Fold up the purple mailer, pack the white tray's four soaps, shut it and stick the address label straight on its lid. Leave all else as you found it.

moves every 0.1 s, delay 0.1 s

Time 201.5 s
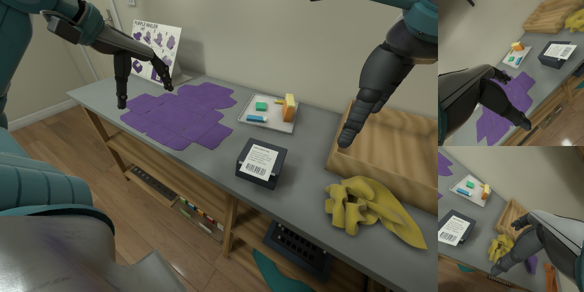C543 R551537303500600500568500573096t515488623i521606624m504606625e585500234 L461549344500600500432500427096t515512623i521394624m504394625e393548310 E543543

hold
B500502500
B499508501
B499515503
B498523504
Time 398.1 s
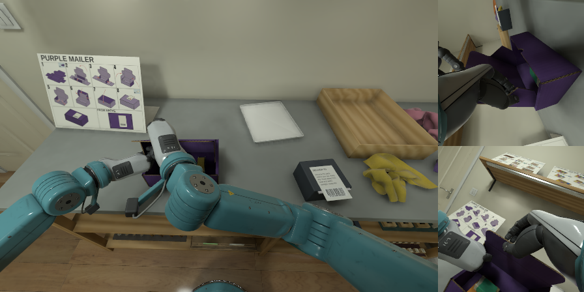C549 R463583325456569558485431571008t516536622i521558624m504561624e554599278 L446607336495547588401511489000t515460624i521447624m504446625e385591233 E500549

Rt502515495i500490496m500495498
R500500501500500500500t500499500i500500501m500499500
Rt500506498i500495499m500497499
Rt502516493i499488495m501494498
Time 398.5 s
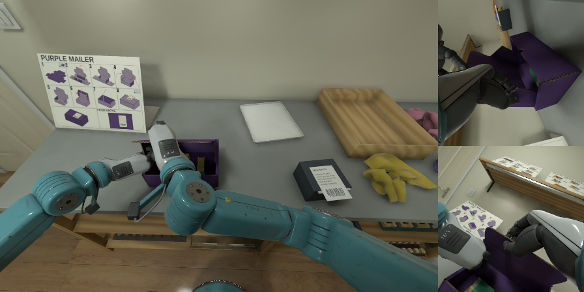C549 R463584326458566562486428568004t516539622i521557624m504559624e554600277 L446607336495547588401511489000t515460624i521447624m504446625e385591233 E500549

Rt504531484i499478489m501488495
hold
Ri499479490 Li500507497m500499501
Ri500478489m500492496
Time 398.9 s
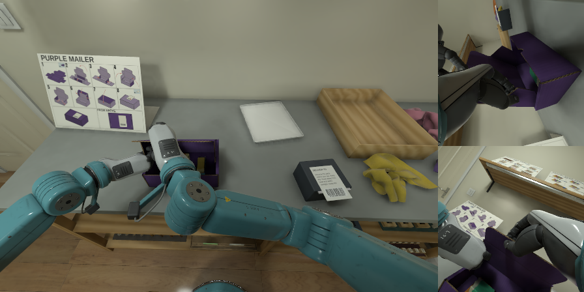C549 R463584326458566562486428568000t516543621i519555624m505554623e554600277 L446607336495547588401511489000t515460624i521447624m504445625e385591233 E500549

Rt504527485i500477489
Rt503528485 Lt503491497m501503498
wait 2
Lt501495499i499504499m500501500
Lt500499500i500499500m499499501
Lt500501500m499498501
Lt501502500i500498500m500497501
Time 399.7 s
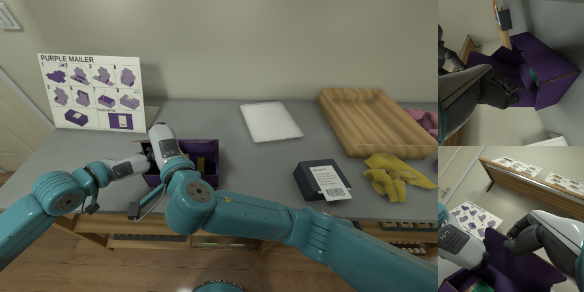C549 R463584326458566562486428568000t516543621i521555624m504553623e554600277 L446607336495547588401511489001t515462624i521447625m504445625e385591233 E500549

Li500498500m500497500
hold
Lt501499499
hold
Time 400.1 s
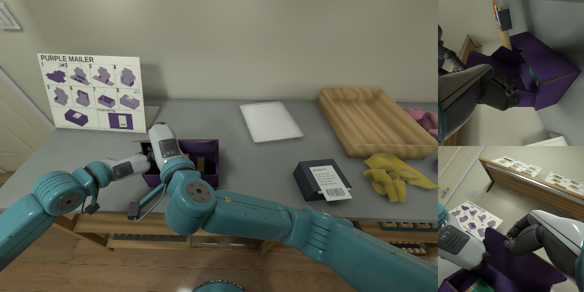C549 R463584326458566562486428568000t516543621i521555624m504553623e554600277 L446608336495547588401511489007t515465625i521445624m504442625e385591233 E500549

Lt501501499i500498500m500498500
hold
Lm500498500
hold
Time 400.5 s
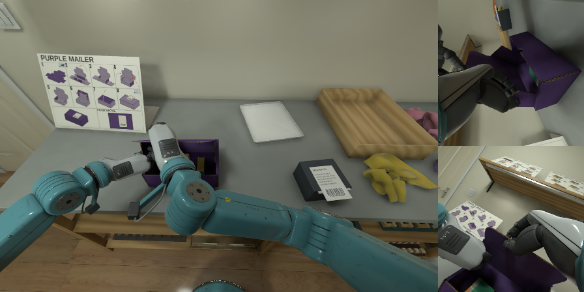C549 R463584326458566562486428568000t516543621i521555624m504553623e554600277 L446608336495547588401511489011t515467624i521443624m504441625e385591233 E500549

L499495492t501500500i500497501m500497500
L498486477t501501500i500496501e495494480
L487484472t501500500i500497501m500499500e484480474
L468489480i500499500e470456478
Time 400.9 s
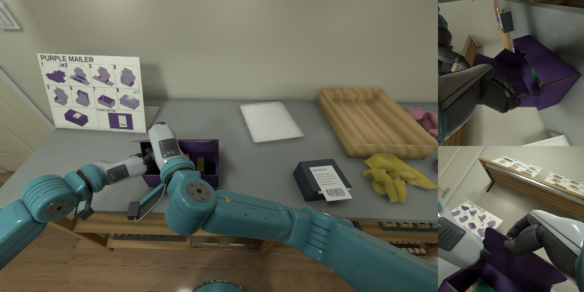C549 R463584326458566562486428568000t516543621i521555624m504553623e554600277 L445604330496547588401511489014t516468624i521440625m504438625e384589230 E500549

L462494496497500500500t499500500e467445495
L472496511492500500500e476454516
L485498522487499500500i500499500e489477530
L493499528483499500500e500499537
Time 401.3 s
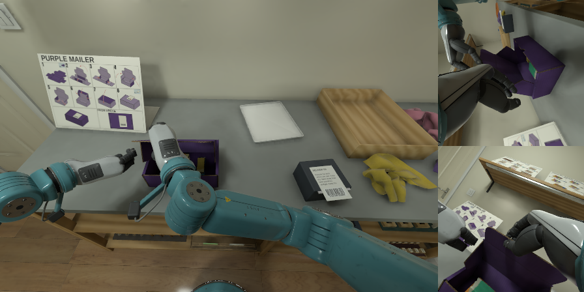C549 R463584326458566562486428568000t516543621i521555624m504553623e554600277 L433602330496553584401510488014t515468624i521440625m504439625e373571227 E500549

L499500530481499500500e509513542
L502500530481499500500
L502499531481499500500
L502500531481499500500
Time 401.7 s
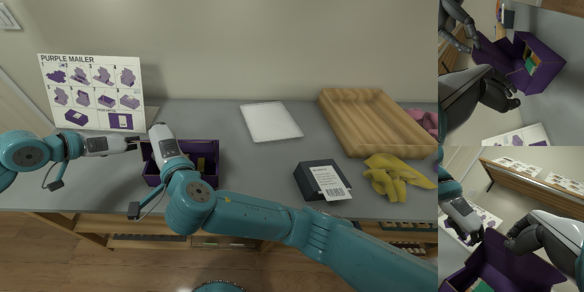C549 R463584326458566562486428568000t516543621i521555624m504553623e554600277 L432603342495574567401507485014t515468624i521439625m504439625e375574244 E500549

L502500532481499500500
L502500532481499500500
L506502531481500500500
L513507530482500500500
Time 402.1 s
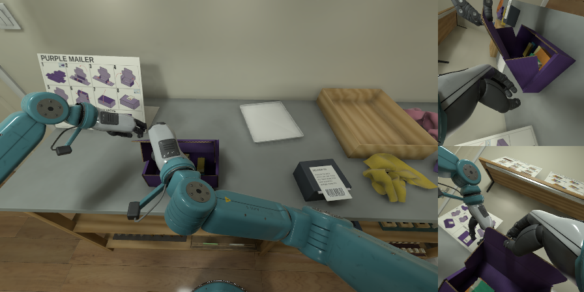C549 R463584326458566562486428568000t516543621i521555624m504553623e554600277 L433604354494590544402503482015t515468624i521439625m504439625e385577265 E500549

Rt502527485 L523514529482501499500
L532521527482501498500
L537525524484501498500
L536526520486501498500
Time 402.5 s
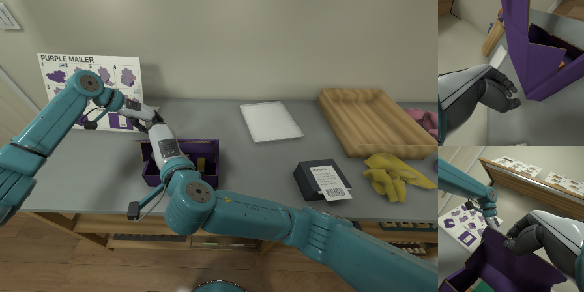C549 R463584326458566562486428568000t516543621i521555624m504553623e554600277 L444611365498598518401501484015t515468624i521439625m504439625e403574286 E500549

R500501500503500500500 L532525512489501499500
R500503499510500500500 L527524500494500500500
R500506497515500500500 L519520492
R500507496518500499500e510504496 L509511493500500500500
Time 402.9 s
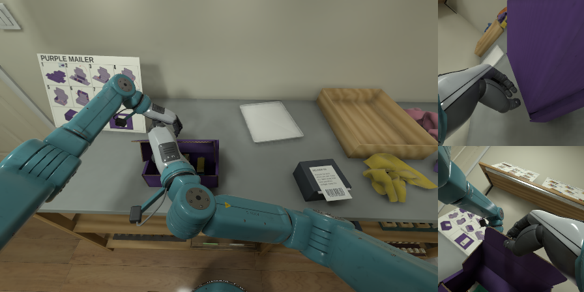C549 R463584326458560568486422561000t516543621i521555624m504553623e555600277 L457621367499600505401500486015t515468624i521439625m504439625e420571296 E500549

R500507497519500499500e510503497 L502503498
R500507498519500500500i498476487e508502498
R500507499519500500500 L500501500
R500506503519500499500
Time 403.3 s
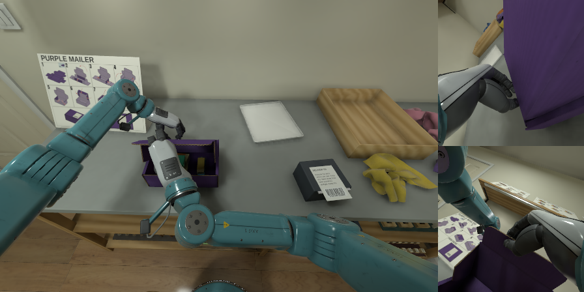C549 R463586325458540581487408538000t517543621i521556625m504553623e559602275 L458622366499600505401500486014t515468624i521439625m504439625e420573295 E500549

R500504508519500499500t500526486
R500503512519500500500
R499504514518500499500t499524488i498473486 Lt501500501
R499506516518500499500
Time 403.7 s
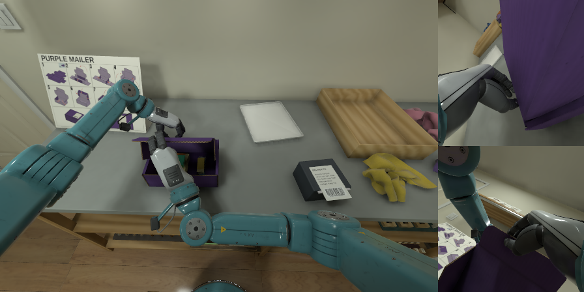C548 R463585328458516589487401511000t518545620i522558625m504554623e560601276 L458622367499600505401500486014t514468624i521439625m504439625e420573295 E500549

R499508516518500499500t499522489i498471485m501490496
R500511515518500499500
R500513513518500499500 Lt502500500
R499513512519500499500
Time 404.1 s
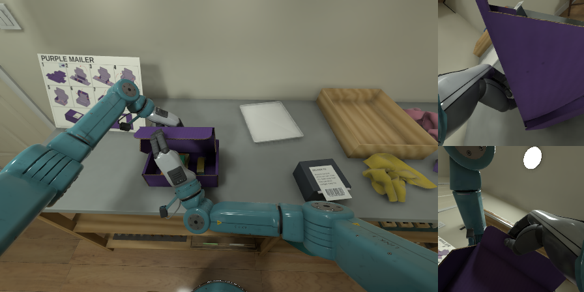C548 R463586332458492590487402485000t517546621i520558625m505555624e557598280 L458622367499600505401500485015t514468625i521439625m504439625e420573295 E500549

R499510509516500499500
Li501499501
R500503503502500499500
R500502502
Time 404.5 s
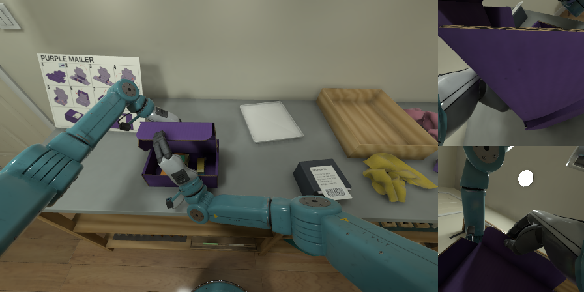C549 R463588334458476587487406468000t517545621i520557625m506554624e551595282 L458622367499600505401500486015t514468625i521438626m504439625e420573295 E500549

Lt502499500
hold
Lt503499499i500500499
hold
Li500500499
L500500499t502500500
L502486502500501500500
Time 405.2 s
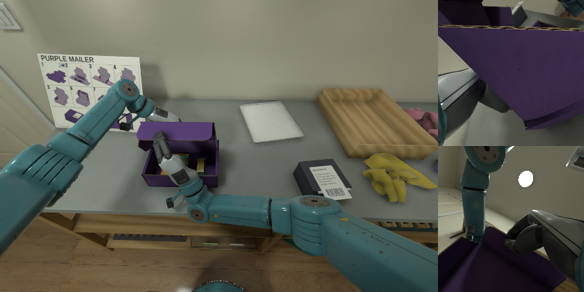C549 R463588334458475587487406467000t517545621i521557625m506554624e551595282 L458622367499600505401500486014t515467624i521439625m504439625e420573295 E500549

Rt499520490i499476488m499491495 L504469504501503500500
R500505498497501500500t499509496i500490496m500496498 L505457498502505500500t501501500
R500510494494502500500t500499500i500501500m501500500 L503457488503505500500t499502500i500499500m500498500
R501513492493502499500i500501500m501501500 L501457481504506500500t498503500i500498500
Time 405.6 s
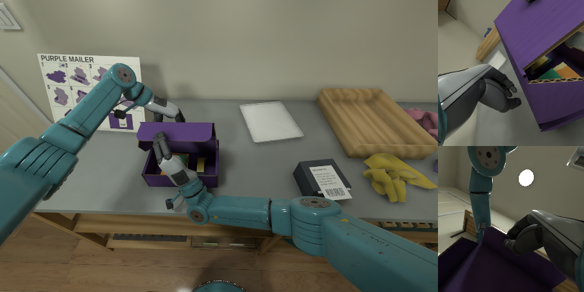C549 R463589333458477588487406470000t517544622i521557625m505555624e551596281 L460609366499600507400500491015t517468624i521438625m504439625e420570296 E500549

R501512491493501499500t500499500 L501458479505506500500m500497500
R500509493495501500500m500499499 L501469479504505500500e480497493
R500505496497500500500t500498500i500500499m500499499 L501483479
R500507496494500500500i500499499m500498498 L500495482500501500500
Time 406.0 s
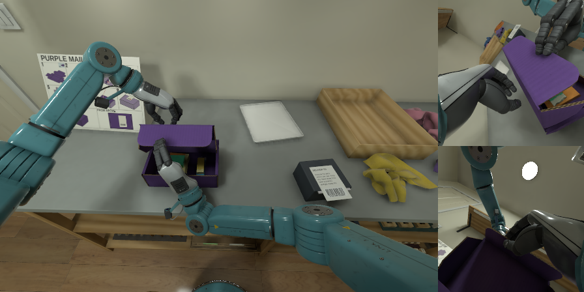C549 R463593331460485590486404477002t517543622i521560626m506559626e553599278 L460594358500599514400500498020t515470624i521436625m504436625e411569293 E500549

R500511493488500500500i500499499m500498498 L500501487
R500514490485500500500t500498500i499499499m500498497 L499504489
R500514491484500500500t500498500i499500499 L499505490
R499512493484502501500t500498500i499501499e503507489 L500507490i500499501
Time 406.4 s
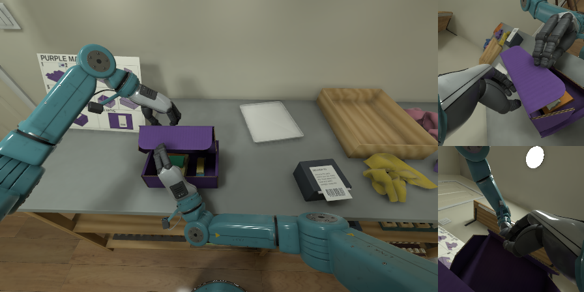C549 R463598328460499592486401493006t516541622i520561625m506561625e555601275 L460594352500599514400500498020t515470624i521437625m504435625e406571290 E500549

R499510495484505502500t500497501i500502500m500497498 L500507490
R499508497483506502500t499494502i501502501m499498499 L500508490
R499508497483506502500t499492502i501502501m498500499 L500509490i501497501
R500511499482505501500t499493502m498503501 L500510490
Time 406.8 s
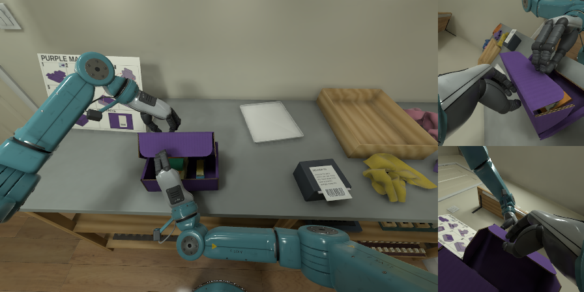C548 R463602326465520592489402517010t516536623i520563625m506560623e555605270 L460596348500599514400500498020t515470624i520437625m504435625e404573287 E500549

R500516500482502501500t500494501i500501500m498504502 L500512488i501497501
R500518500484501501500i500502500m498506503 L500514487
R501519498488500500500t500497500m499507503 L499515487
R501520496493500500500t500497500i500502500m499509503 L499517487
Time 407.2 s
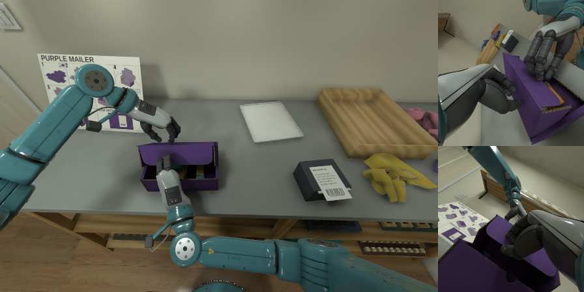C549 R463610324468541585491409540018t515530624i521565625m504560623e554608264 L460600343500599514400500498020t515470624i521437625m504435625e401576284 E500549

R501520495497500500500m499510503 L500518488i501497500
R500517496500500500500m499510503 L500517490
R500514496t500496501m500511504 L500516492
R500508496497499498500t500490502 L499515494i502497501
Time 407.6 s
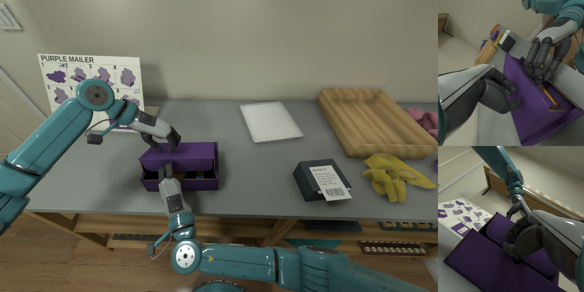C548 R463617322467543584491410543012t515538622i521566625m503563624e553609261 L460605340500599515400501497020t515470624i521436625m504435625e399579280 E500549

R500501496491497496500t500484504m500511503e507501501 L499513495
R500496497488496494500t500480505m500511503e509500502 L499512496i502497501
R499492498488496493500t499480504m500512503e507500503 L500512496i502497501
R498489497488496494500t500496501e504499503 L500513495
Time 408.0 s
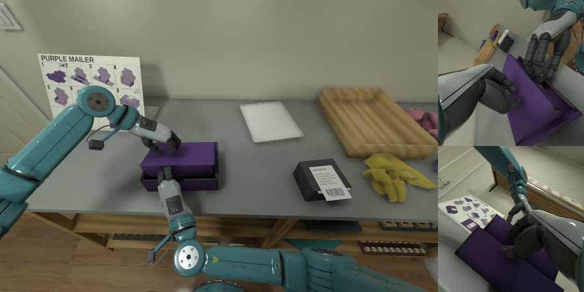C548 R463617318467555577483417553025t515525625i521566625m504564625e556610261 L460608339501599515400501497020t515470624i521436625m504435625e398580278 E500549

R499490498488496494500t500503499m500513502 L499513495
R503492500489494493500i500501500m499514502 L499512496
R507495501491491491500m499514503 L500511497
R509496502492489490500i500502500m499514503 L500511498i501497501
